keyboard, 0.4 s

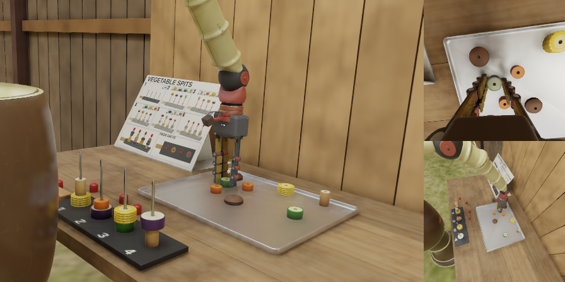R 61 343 1127, 0 100 0, 66 0 -75, 36. Base. Camera 372, 1 21 98, 100 -5 0

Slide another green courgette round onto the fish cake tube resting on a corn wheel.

> r6 x10
